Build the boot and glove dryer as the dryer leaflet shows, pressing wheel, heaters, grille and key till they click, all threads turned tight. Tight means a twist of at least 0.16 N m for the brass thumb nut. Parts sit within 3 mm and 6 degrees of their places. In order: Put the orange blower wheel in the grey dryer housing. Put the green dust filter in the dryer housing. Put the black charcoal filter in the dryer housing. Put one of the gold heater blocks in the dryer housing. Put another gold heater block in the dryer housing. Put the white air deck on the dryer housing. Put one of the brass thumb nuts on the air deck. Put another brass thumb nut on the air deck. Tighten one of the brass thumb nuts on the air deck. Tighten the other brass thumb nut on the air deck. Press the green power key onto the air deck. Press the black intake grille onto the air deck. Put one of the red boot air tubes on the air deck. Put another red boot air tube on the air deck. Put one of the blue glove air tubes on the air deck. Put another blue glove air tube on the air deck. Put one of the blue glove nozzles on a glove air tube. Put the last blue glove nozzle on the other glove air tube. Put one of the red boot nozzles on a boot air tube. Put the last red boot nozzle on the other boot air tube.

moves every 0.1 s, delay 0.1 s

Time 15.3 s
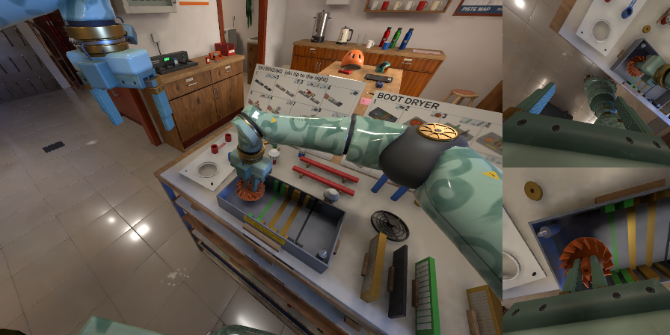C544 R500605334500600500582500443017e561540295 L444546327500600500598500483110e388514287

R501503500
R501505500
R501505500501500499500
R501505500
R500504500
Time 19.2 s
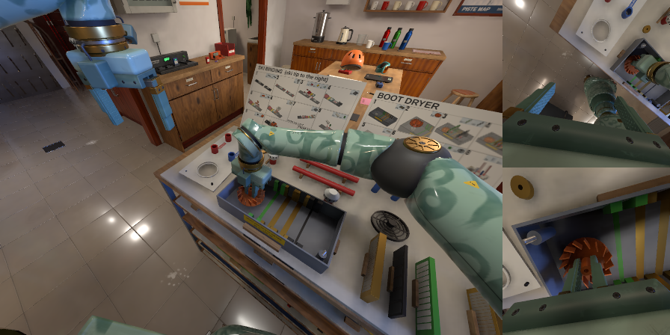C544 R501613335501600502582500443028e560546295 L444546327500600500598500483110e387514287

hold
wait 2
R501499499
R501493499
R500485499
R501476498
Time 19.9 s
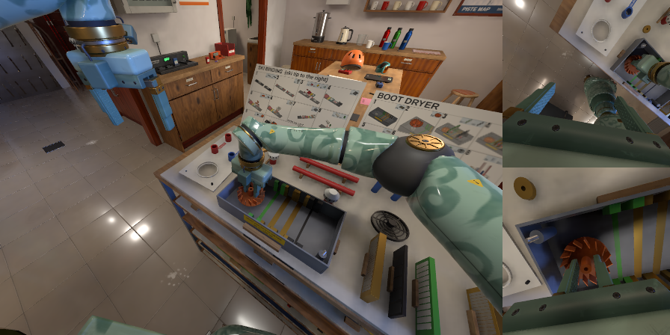C544 R501610334501600501582500443028e561544295 L444546327500600500598500483110e387514287

R506472496
R521477490
R537484483
R545490478e550495491
R546492477
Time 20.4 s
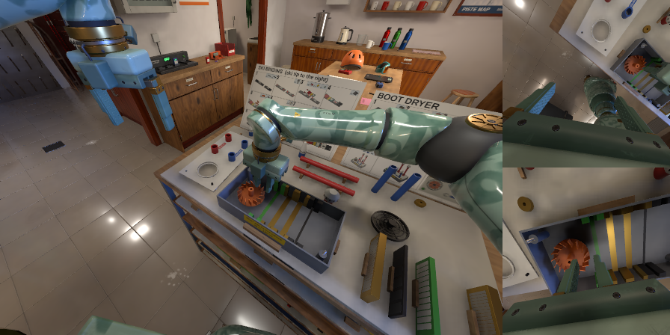C544 R515599328501600502582501443028e578536293 L444547327500600500598500483110e387514287

R546494478
R546494478
R546494477
R547494477
R547494477
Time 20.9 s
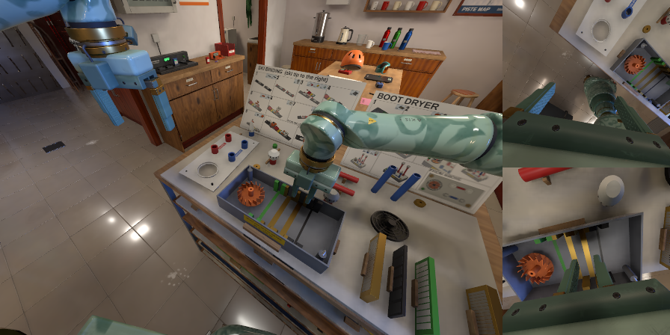C544 R540596316500600502582501443028e604533281 L444547327500600500598500483110e387514287

R546494478
R546494478
R546494478
R546494478
R546494477
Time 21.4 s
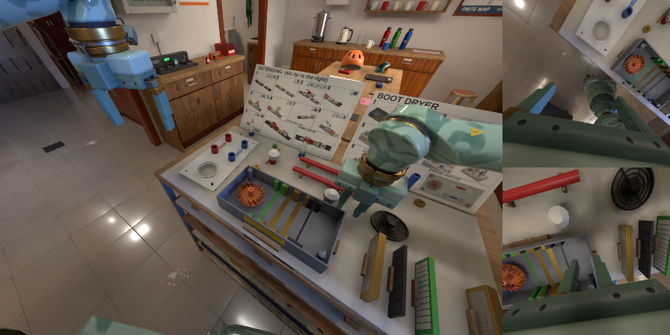C544 R566592304500600501582501443028e624531261 L444547327500600500598500483110e387514287

R546494478
R545495479
R540497481
R533500484
R521505489
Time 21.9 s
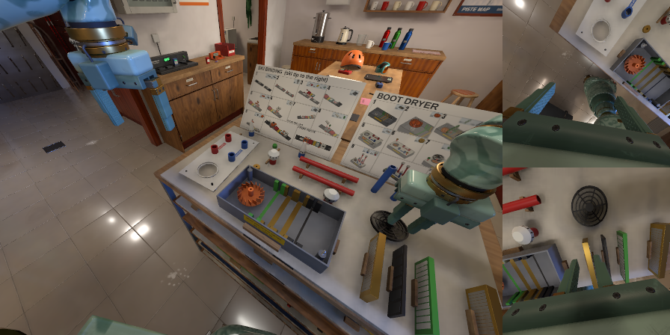C544 R589590293500600501582501443028e635533238 L444547328500600500598500483110e387514288

R510509495
R504506498
hold
hold
hold
B500499497
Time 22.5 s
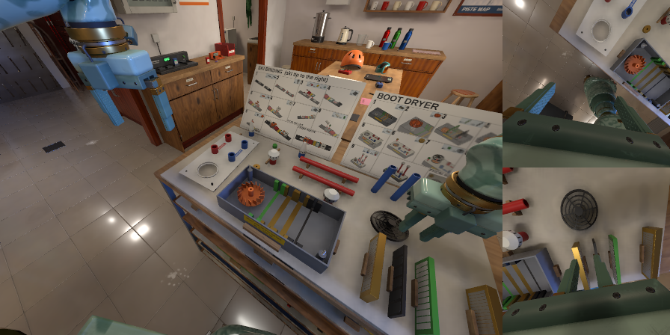C544 R591593292501600501582500443028e636534235 L444547327500600500598500483110e387514288

B499495486
B497491470
B496486455
B495482444
B494480437
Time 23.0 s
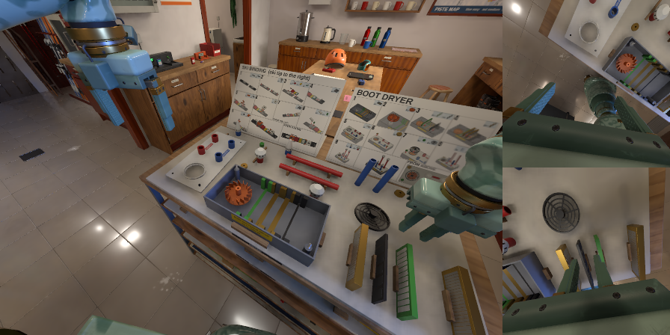C544 R591592292501600500582500443028e638534232 L445547327500600500598500483110e391514290

B493480433
B493480433
B494480437
B495482444
B496486456
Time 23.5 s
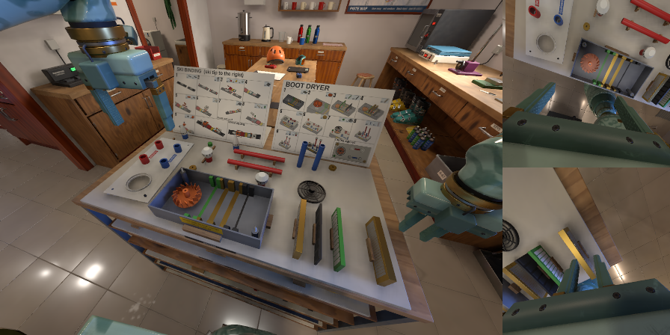C544 R591593292500600501582500443028e637534232 L444547328500600500598500483110e390514289

B497491470
B498496485
hold
hold
hold
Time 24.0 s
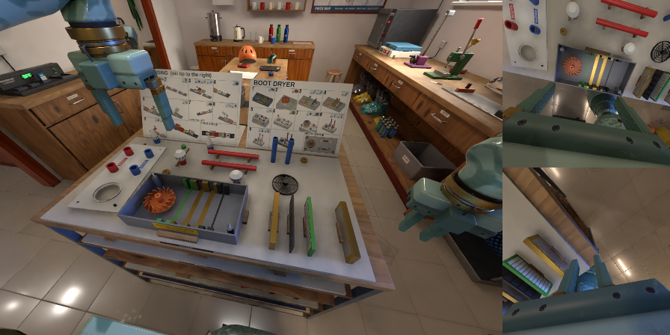C544 R591593292501600501582500443028e636534235 L444547327500600500598500483110e387514288

hold
hold
hold
L506503498500500500460
L515507496500500500460
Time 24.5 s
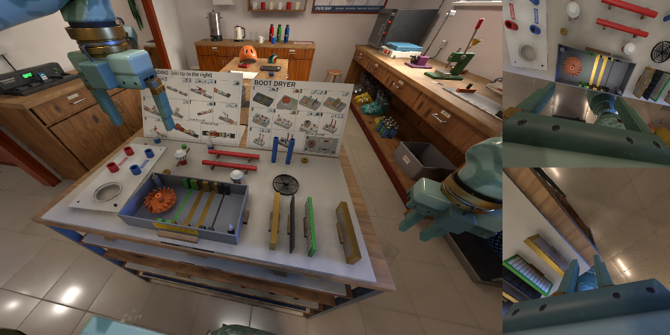C544 R591593292501600501582500443028e636534235 L445547327500600500598500483107e388514288

L525512495500500500460
L532517493500500500460
L539521491500500500460
L543523490500500500487
L545523490
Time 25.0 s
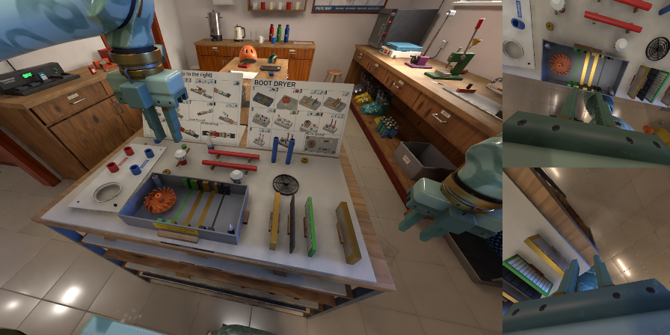C544 R591593292501600501582500443028e636534235 L462556324499600500598501483024e398515297

L546524490
L546524490
L545524490e536509520
L546524490e537512519
L546524491e540512517
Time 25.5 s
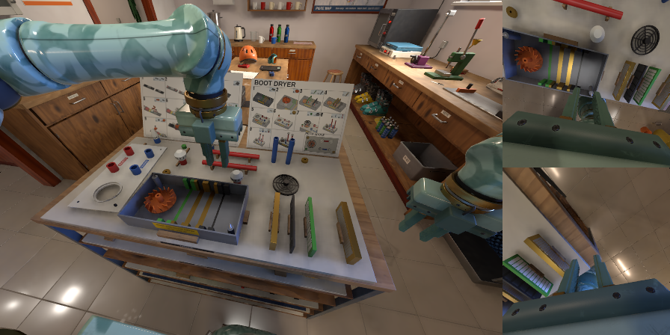C544 R591592292501600501582500443028e636534235 L487570318499600500598501482024e418518308

L546523491
L546524491
L545524490
L545524491
L546524491
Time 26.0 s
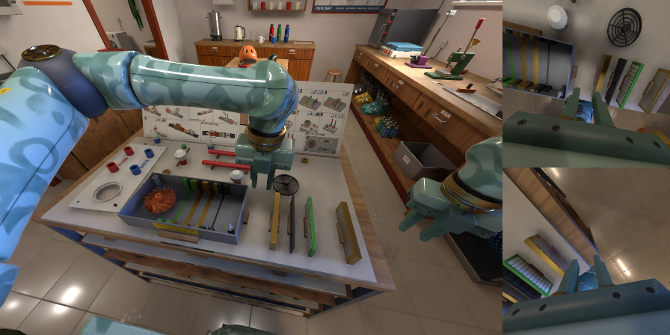C544 R591593292501600501582500443028e636534235 L512583313499600499598501482024e442524313

L546524491e546519499
L544524491e544520496
L542524491e541520493
L535521493
L527518495
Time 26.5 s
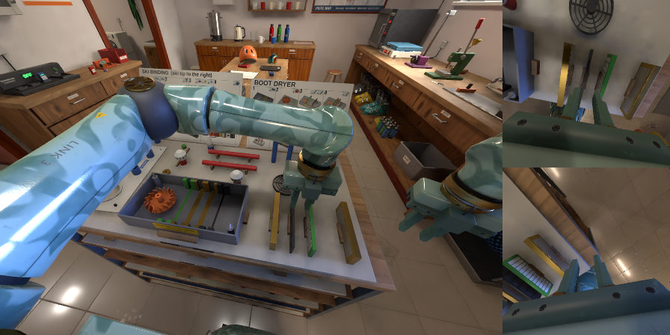C544 R591593292501600501582500443028e636534235 L537597308499600499598500482024e466534311

L516516497
L507513499
L502507500
hold
hold
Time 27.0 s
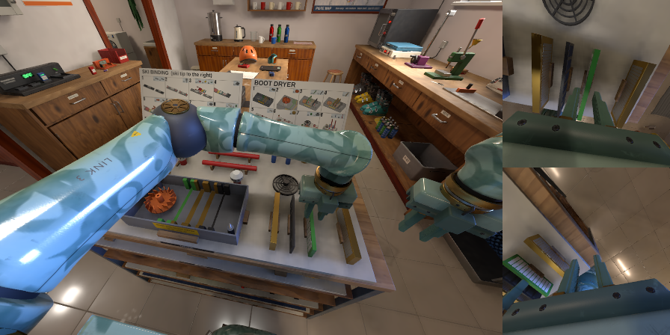C544 R591593292501600501582500443028e636534235 L543604307500600500598500482024e471538309

hold
hold
L500506499
L500513498
L500515498
L500514499
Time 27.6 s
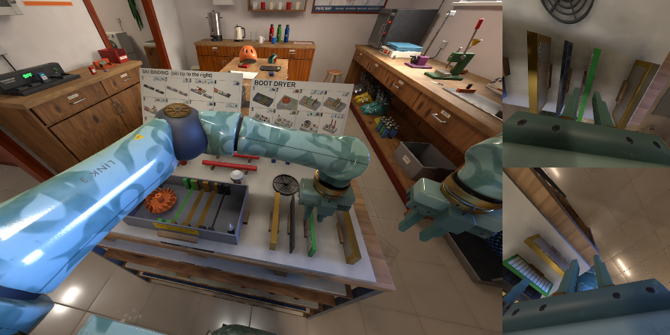C544 R591593292501600501582500443028e636534235 L543608306500600500598500482024e471541309

L500512499
L499510499
L499506499
hold
L500499500
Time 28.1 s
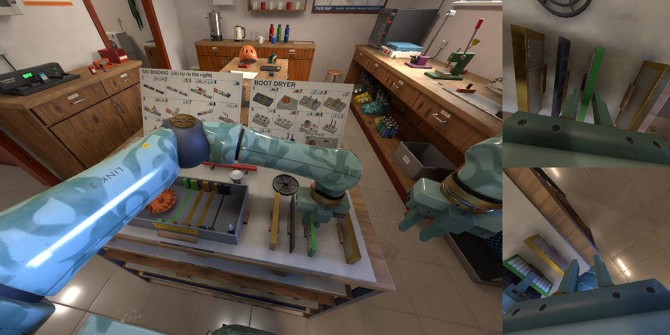C544 R591593292501600501582500443028e636534235 L543613306500600500598500483024e471544309

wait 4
L499499499
hold
hold
hold
L500499500501500500476
hold
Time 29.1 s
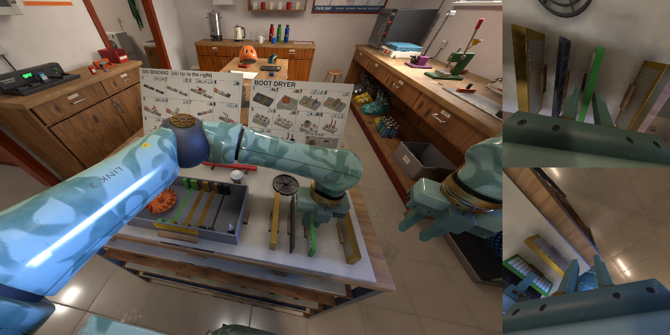C544 R591593292501600501582500443028e636534235 L543613306500600500598500483023e471544309

hold
hold
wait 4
L500496499
L500489499
L500480500
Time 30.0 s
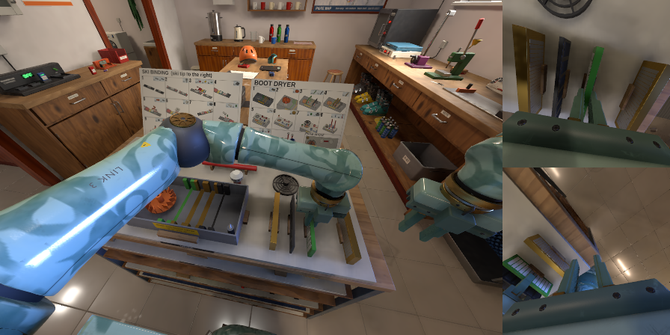C544 R591593292501600501582500443028e636534235 L543611306500600500598500482009e471542309

L499471500
L498462500
L496454501
L486457502499500500500
L470468505
